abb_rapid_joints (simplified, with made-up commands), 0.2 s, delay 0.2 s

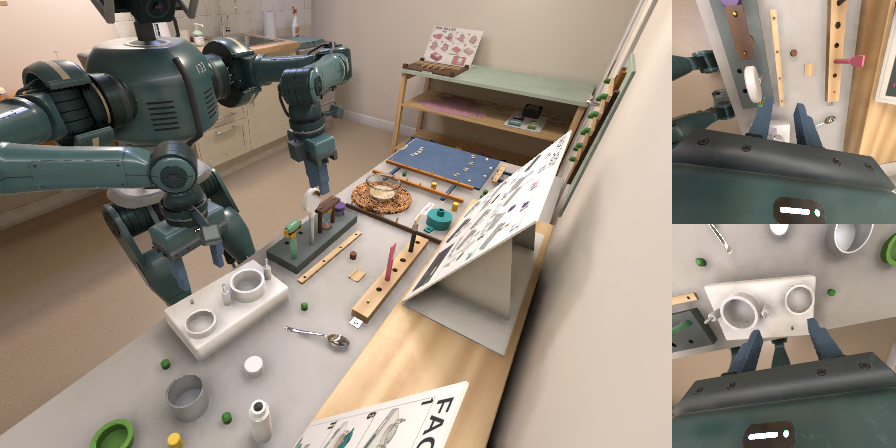R joints 103 54 -105 109 -84 84 -127, 438 -241 158, 0 0 -100, 0 -100 0, 63. L joints 101 15 -90 86 -89 97 -40, 491 41 230, 12 12 -99, 93 -35 7, 30. Torso joints 364. Base. Camera 882 -489 605, -44 68 -59, 82 57 4
T_ROB_R: MoveAbsJ [102.8,54.0,-104.6,108.6,-84.2,83.6,-126.9], v10, fine, tool0;
T_ROB_R: g_MoveTo 63.3;
T_ROB_L: MoveAbsJ [100.5,15.4,-90.3,86.0,-88.9,97.5,-40.2], v10, fine, tool0;
T_ROB_L: g_MoveTo 30.1;
Set_torso [363.9];
Set_base [0.0,0.0,0.0];

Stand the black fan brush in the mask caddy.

T_ROB_R: MoveAbsJ [102.9,54.0,-104.6,108.5,-84.2,83.7,-126.8], v10, fine, tool0;
T_ROB_L: MoveAbsJ [97.9,26.0,-92.8,89.7,-99.8,87.8,-72.3], v300, fine, tool0;
Set_base [0.3,0.2,0.0];
